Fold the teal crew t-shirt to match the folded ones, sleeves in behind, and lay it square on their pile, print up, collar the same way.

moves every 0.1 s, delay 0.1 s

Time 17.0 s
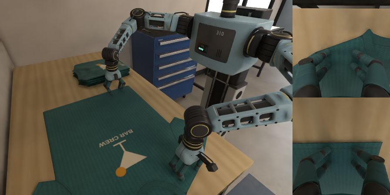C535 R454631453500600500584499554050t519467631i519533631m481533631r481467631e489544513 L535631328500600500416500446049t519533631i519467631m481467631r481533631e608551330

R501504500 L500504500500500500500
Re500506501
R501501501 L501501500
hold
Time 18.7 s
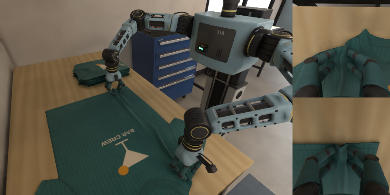C535 R454633453500600500584500554027t519479631i519522631m481522631r481477631e489546513 L535633328500600500416500446026t519521631i519479631m481476631r481523631e607552330

Rt500505500i500495500m500495500r500505500 Lt500495500i500506500m500505500r500495500
Rt500505500i500495500m500495500r500505500 Lt500495500i500506500m500505500r500495500
Rt500505500i500495500m500495500r500505500 Lt500495500i500506500m500505500r500495500
Rt500505500i500495500m500495500r500505500 Lt500495500i500506500m500505500r500495500
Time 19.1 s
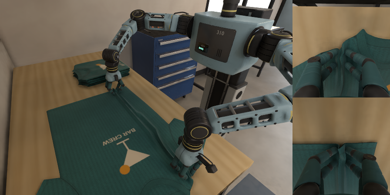C535 R454633453500600500584500554015t519485631i519516631m481517631r481483631e489546513 L535633327500600500416500446014t519516631i519486631m481482631r481517631e607552330

Rt500505500i500495500m500495500r500505500 Lt500495500i500506500m500505500r500495500
Rt500506500i500495500m500494500r500505500 Lt500494500i500506500m500505500r500495500
Rt500506500i500495500m500494500r500505500 Lt500494500i500507500m500505500r500495500
Rt500506500i500495500m500494500r500505500 Lt500496500i500507499m500505500r500495500
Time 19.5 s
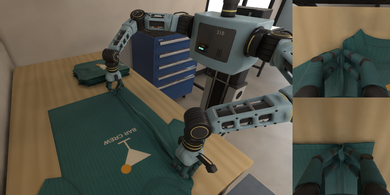C535 R454633453500600500584500554005t519490632i519511631m481513632r481487631e489546513 L535633328500600500416500446005t519511632i519490632m481487631r481512631e607552330

Rt500506500i500494500m500493500r500506500 Lt500499499i500503499m500505500r500494500
Rt500502499i500493499m500493499r500506500 Lm500506500r500494500
Ri500497499m500492499r500507500 Lm500507499r500493499
Rt500504498i500495498m500495498r500504499 Lt500498499i500504498m500503499r500497499
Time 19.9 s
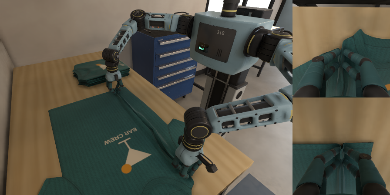C535 R454633453500600500584500554003t519492633i519511633m481510633r481490633e489546513 L535633328500600500416500446005t519512632i519491632m481489632r481510632e607552330

Rt500514494i500481491m500481491r500517491 Lt500488495i500518491m500517492r500483491
Rt500523488i500468481m500468480r500530481 Lt500479489i500531481m500530482r500470481
Rt500529482i500460471m500460470r500538471 Lt500473484i500539471m500538472r500462471
hold
Lm500537473
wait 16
R501498500 L501497500
R501492500 L501492500
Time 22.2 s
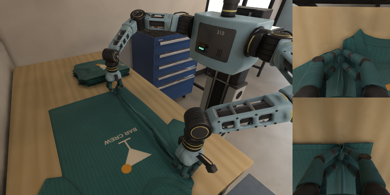C535 R454633453500600500584500554001t518492632i519510632m481508632r481491632e489546513 L535633328500600500416500446001t519511631i519493632m481491631r481508632e607552330

R500486500499500501500 L501486500500500501500
R500481501 L501481501
R501478501 L501478501499500501500
R500476501499500501500 L501476500499500501500
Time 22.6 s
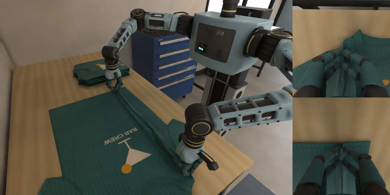C535 R454628453499600499584501554001t518493632i519510632m481508632r481491632e490545515 L535628327499600500416499446001t519510631i519493632m481491631r481508632e608551330

R500474500 L500474499
R499473500499500501500 L499473499499500501500
R498471499 L499471499
R498469499499500502500 L498470498499500501500
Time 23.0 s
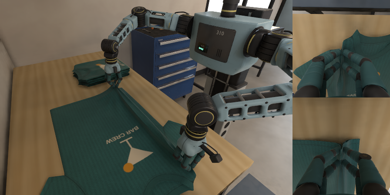C535 R453620453498600498584502554001t518493632i519510632m481508632r481491632e491542518 L534620327498600499416497446001t519510631i519493632m481491631r481508632e610548330

R498469498 L498469497499500501500
R497468498 L497468497499500502500
R495468498500500501500 L496467497
R494467497499500502500 L495467497499500502500
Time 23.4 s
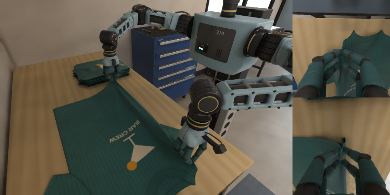C535 R452609452497600497584504554001t518493632i519510632m481508632r481491632e492539519 L533609326496600497416495446001t519510631i519493632m481491631r481508632e611545330

R494467496499500502500e501487496 L494467496
R494467496499500502500 L494468496499500501500
R493468495499500502500 L493468495499500501500
R492469495 L492469495499500502500
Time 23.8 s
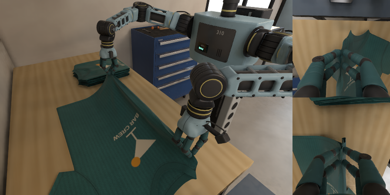C535 R450599451495600496584506554001t518493632i519510632m481508632r481491632e492535519 L531600325495600497416494446001t519510631i519493632m481491631r481508632e611541330

R491470494499500502500 L491470494498500502500
R491471495 L491471494498500502500
R490472494499500502500 L491473493
R490474494499500502500 L491474493499500502500
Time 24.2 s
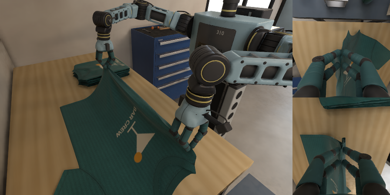C535 R447589449493600495584508554001t518493632i519509632m481508632r481491632e492532516 L528589323493600495416491446001t519510631i519493632m481491631r481508632e609538331

R490476494499500502500 L490475493499500502500e488488505
R490477494499500502500 L490477493
R490478494 L490478494498500502500
R490480494499500502500 L490480494
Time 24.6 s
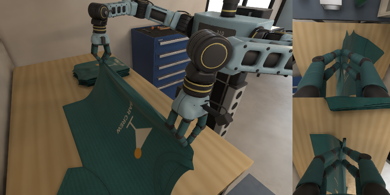C535 R442580446491599494584511554001t518493632i519509632m481508632r481491632e492530513 L524580320491599494416490446001t519510631i519493632m481491631r481509632e605535332

R490482494 L490482494
R491484494499500502500 L491484494499500501500
R492486494 L492486494
R493488495 L493487495499500502500
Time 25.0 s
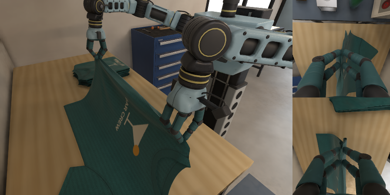C535 R438574444490599493583512554001t518493632i519509632m481508632r481491632e492528509 L520574317490599493417488446001t519510631i519493631m481491631r481509632e601532334

R494489496499500501500 L494489496
R495491496 L495491496
R497493498 L497494498
hold
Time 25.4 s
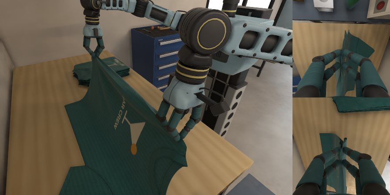C535 R436571442489599492583513554001t518493632i519509632m481508632r481491632e491527505 L518571316489599493417487446001t519510631i519493631m481491631r481509632e598531335

R500498501500500501500 L500498500499500500500
R501499501
hold
hold
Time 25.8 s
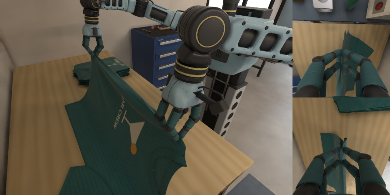C535 R436570442489599492583514554001t518493632i519509632m481508632r481491632e491526505 L517570315489599493417486446001t519510631i519493631m481491631r481509632e597531335

hold
hold
hold
R501500502
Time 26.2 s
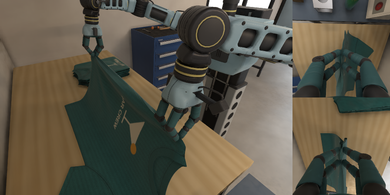C535 R436570442488599493583514554001t518493632i519509632m481508632r481491632e491526505 L517570315489599492417486446001t519510631i519493631m481491631r481509632e597531335

hold
hold
R502499501
hold
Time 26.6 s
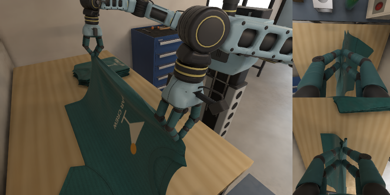C535 R435571442488599493583514554001t518493632i519509632m481508632r481491632e491526505 L517570315489599492417486446001t519510631i519493631m481491631r481509632e597531335

hold
hold
R504502502 L504503503
R506506504499500501500 L507506505499500501500
R509509506 L510510506
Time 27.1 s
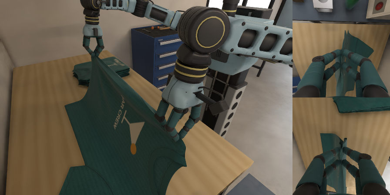C535 R436571442488599493583514554001t518493632i519509632m481508632r481491632e491526505 L517571316489599492417486446001t519510631i519493631m481491631r481509632e598531335

R510511507499500502500 L511511506499500502500
R512513508e502502515 L512513507
R513515508499500502500 L513514508499500502500
R514516509 L514515509499500502500
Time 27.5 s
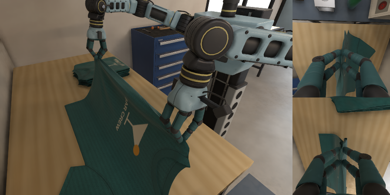C535 R439575445486599492583516554001t518493632i519509632m481508632r481491632e492528510 L521575318487599491417484447001t519510631i519493631m481491631r481509632e603532333

R515516510498500501500 L515517509499500502500
R516517511498500502500 L516518510499500502500
R516519511498500502500 L517519510499500502500
R517520511498500502500 L518520511499500502500
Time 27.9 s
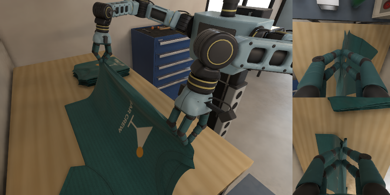C535 R444581448484598490582519553001t518493632i519509632m481508632r481491632e493529518 L525581321484598489417481447001t519510631i519493631m481491631r481509632e609535331

R518521511498500502500 L518521512499500502500
R519521512498500502500 L519522512499500502500
R520522513499500502500 L519522512499500503500
R520523513499500502500 L520522512499500503500
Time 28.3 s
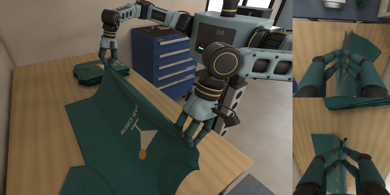C535 R449588451481597488582523553001t518493632i519509632m481508632r481491632e495533525 L531589324482598488418478447001t519510631i519493631m481491631r481509632e617538330

R520524513499500502500 L520523513498500503500
R520524513498500503500 L521524513498500502500
R520524514498500503500 L521524513498500503500
R520523513498500503500m500462471 L521523513
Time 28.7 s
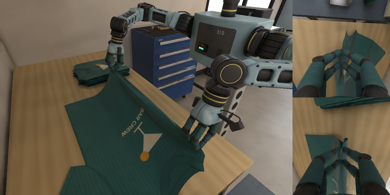C535 R455596455479597486581525553001t518492632i519509632m481508632r481491632e498537532 L537596328479597486419474448001t519510631i519493631m481491631r481509632e625542329

R521523513498500503500 L521523513499500503500
R521523513498500502500 L521523513499500503500
R521523514498500502500 L521524513498500503500
R520523513498500503500 L520523513498500503500
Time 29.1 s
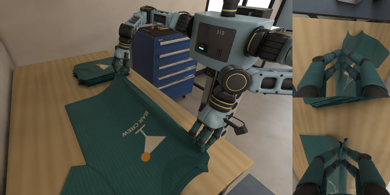C535 R462605460475595484580530552001t518492632i519509632m481508632r481491632e502542539 L544605333475595484420470448001t519510631i519493631m481491631r481509632e632545330

R520523513498500503500 L520522513498500503500
R520522512498500503500 L520521513498500503500
R520521512498500503500 L519521513
R519520512498500503500 L519520512499500502500
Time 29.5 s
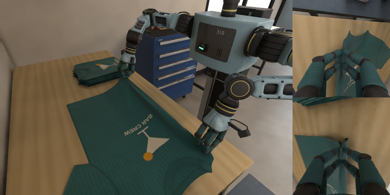C535 R469613464471594482579534551001t518492632i519509632m481508632r481491632e507547545 L550612337472594481421466449001t519510631i519493631m481491631r481509632e639548332

R518519512498500502500 L518520512499500503500
R517518511498500502500 L518519511498500503500
R517518511498500502500 L517518511498500503500
R516517510499500503500 L516516510i500537472
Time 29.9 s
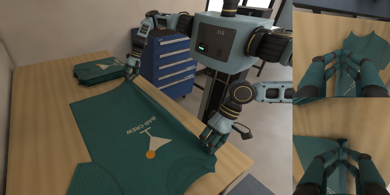C535 R475619467469593479578537550001t518492632i519509632m481508632r481491632e512550550 L556619341469593479422463450001t519510631i519493631m481491631r481509632e645550334

R515516510499500503500 L515516509499500502500
R514515509499500502500 L514515509499500502500
R514513509498500502500 L514514509499500502500
R513512508 L513513508498500502500
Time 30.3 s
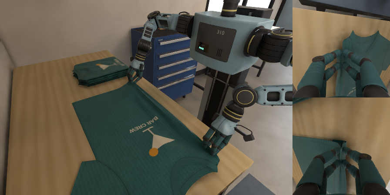C535 R479625470466591478577540550001t518492632i519509632m481508632r481491632e516552553 L561625344466592478423460450001t519511631i519493631m481492631r481509632e649551335

R512511508499500502500 L512511507498500502500
R510510507499500502500 L511510507499500502500
R509509506 L510509506
R509508506499500501500 L509508506499500501500
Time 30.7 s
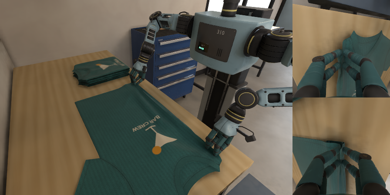C535 R483629473464590477576543549001t518492632i519509632m481508632r481491632e520553555 L565629346464590477424457451001t519511631i519493631m481492631r481509632e652552337

R508507505 L508507505499500501500
hold
R503503502
hold
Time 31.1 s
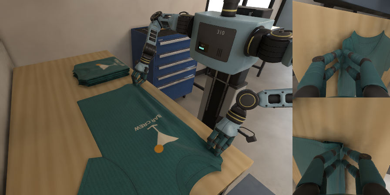C535 R485631474464590476576544549001t518492632i519509632m481508632r481491632e522554556 L567631347463590476424456451001t519511631i519493631m481492631r481509632e653552338

L501500500
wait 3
R501499501t500526484i500465475m500466475r500534475 L501499500501500500500t500477486i500534475m500532477r500465475
R501498501501500499500t500508493i500484489m500485489r500516489 L501499500501500499500t500492494i500514490m500514491r500484489
R501498501502500497500t500485499i500511499m500513499r500488499 L501498501502500497500t500513499i500486499m500487499r500511498
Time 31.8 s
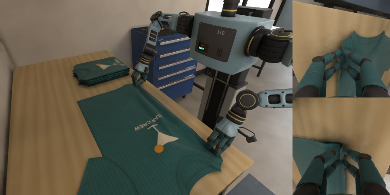C535 R485631474464590476576543549001t518492632i519509632m481508632r481491632e522553556 L567631347464590476424456451001t519511631i519493631m481492631r481509632e654552338

R502498501503500496500t500477500i500524500m500525500r500477500 L502498502503500496500t500522500i500474500m500476500r500523499
R502498501503500494500t500473500i500528500m500528500r500474500 L502497502503500494500t500524501i500470501m500473501r500526500
R503497502504500494500t500484500i500519500m500519500r500482500 L503497502504500493500t500514501i500481501m500481501r500518501
R503496502505500493500t500495500i500507500m500507500r500493500 L503497502504500493500t500504500i500492500m500492500r500507500
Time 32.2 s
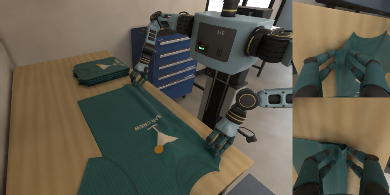C535 R486631474467592478577540550029t518476631i519521631m481522631r481478631e521553556 L567631348467592479423460450030t519526631i519479631m481478630r481522631e653552337

R504496502505500493500 L503496502505500493500t500499500i500499500m500499500
R504495502505500492500 L504495502505500492500
R504493503506500491500 L505493503506500491500
R505490503506500490500 L505490503506500490500
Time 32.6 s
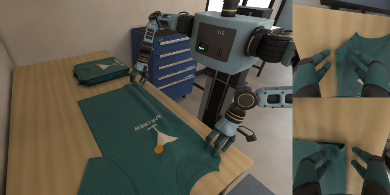C535 R486630475474595483580531551051t518467631i519534631m481534631r481466631e518553554 L568630348474595483420469448051t519534631i519466631m481466631r481533631e651552336

R505487503506500490500 L505487504507500490500
R506483503506500490500 L505483503507500490500
R504480502506500490500 L504481503506500490500
R502478501506500490500 L501478501506500491500
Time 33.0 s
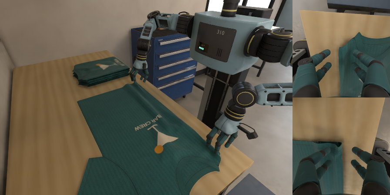C535 R488626476487599491583516553050t518467631i519533631m481533631r481467631e516552552 L570626349487599492417484446050t519533631i519467631m481467631r481533631e648551335

R499478499506500492500 L498478499505500492500
R498484498504500494500 L498484499
L499491499502500497500
R500496500
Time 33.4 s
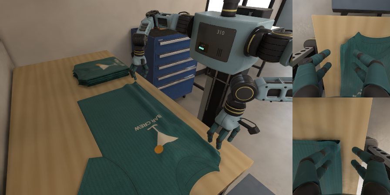C535 R489619476496600497584504554050t518467631i519533631m481533631r481467631e512550550 L570619349496600497416495446050t519533631i519467631m481467631r481533631e645550334

hold
hold
hold
hold
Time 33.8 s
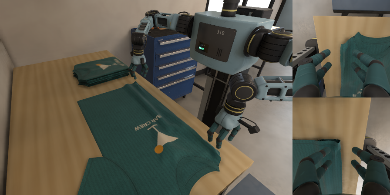C535 R488618476498600498584503554050t518467631i519533631m481533631r481467631e512549549 L570618349497600498416497446050t519533631i519467631m481467631r481533631e645550334

hold
R500501500
hold
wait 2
R496497497 L496497497
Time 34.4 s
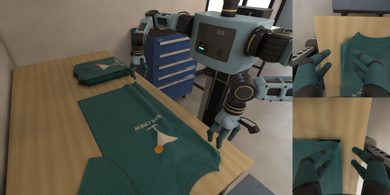C535 R488618476498600498584503554050t518467631i519533631m481533631r481467631e511549549 L570618349497600498416497446050t519533631i519467631m481467631r481533631e645550334

R491494494 L491494494
R485491490e493497493 L485491490e484494494
R481490487 L480490488
R477490484 L476490485500500499500
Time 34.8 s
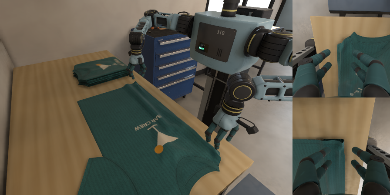C535 R485616474498600498584503554050t518467631i519533631m481533631r481467631e509549547 L566616347497600499416497446050t519533631i519467631m481467631r481533631e642549333

R473490482 L472490483
R469491479500500500500 L469491481
R466493477 L466493479
R463495475500500500500 L462496477500500500500
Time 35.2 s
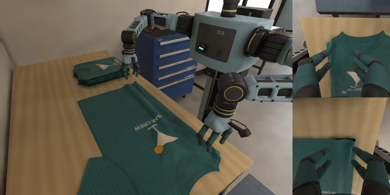C535 R475614467498600498584502554050t518467631i519533631m481533631r481467631e503547541 L556613341499600499416498446050t519533631i519467631m481467631r481533631e633547330

R460498474500500500500e477492463 L460499475
R458502473500500500500 L458502474
R457505472 L456505472
R457509472 L456509472500500500500
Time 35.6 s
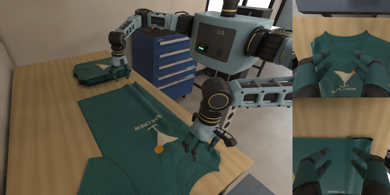C535 R461613458500600499584501554050t518467631i519533631m481533631r481467631e495545529 L543613332500600500416499446050t519533631i519467631m481467631r481533631e620546329

R457511472500500501500 L456511472e452502507
R458514473 L458514474
R460515474500500501500 L460515474
R463516476500500501500 L463516476499500501500
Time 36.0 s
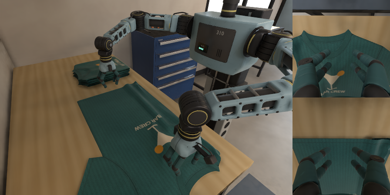C535 R446617449501600499584500554050t518467631i519533631m481533631r481467631e489546513 L528617323501600501416501446050t519533631i519467631m481467631r481533631e604547331

R467515479 L467516479
R472514482500500501500 L472514482
R477512485 L477512485
R485508491 L486509491
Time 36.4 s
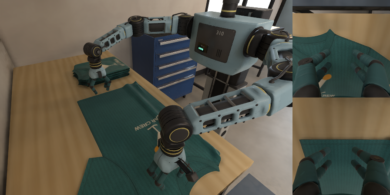C535 R435623441501600500584499554050t518467631i519533631m481533631r481467631e487551497 L516622316500600501416501446050t519533631i519467631m481467631r481533631e590551336

hold
R499501500
L501499500499500500500
hold
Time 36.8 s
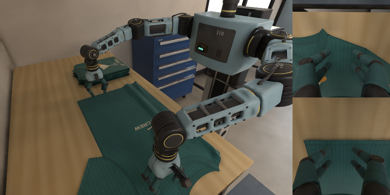C535 R432624439501600500584500554050t518467631i519533631m481533631r481467631e488553491 L513624314500600500416500446050t519533631i519467631m481467631r481533631e585553339

hold
hold
hold
hold
R502498502 L503499501
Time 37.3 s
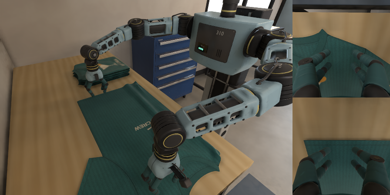C535 R432624439500600500584500554050t518467631i519533631m481533631r481467631e488553491 L513624314500600500416500446050t519533631i519467631m481467631r481533631e584553339

hold
hold
R502499501
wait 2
R500506499 L499505500
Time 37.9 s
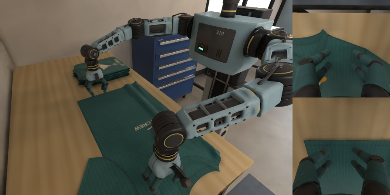C535 R432624440500600500584500554050t518467631i519533631m481533631r481467631e488553491 L513624314500600500416500446050t519533631i519467631m481467631r481533631e585553339

R499512498 L496512499
R497516497 L494516497
R496516497 L494516497
R497514498 L496514498
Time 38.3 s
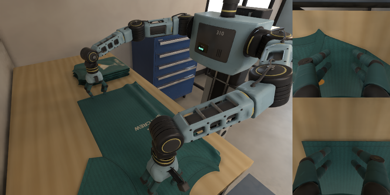C535 R431628439500600500584500554050t518467631i519533631m481533631r481467631e488555489 L512628313501600500416501446050t519533631i519467631m481467631r481533631e582555341

R499511499 L498511499
R500508500 L500508500
R501506500 L501506501
R501504500 L502505501
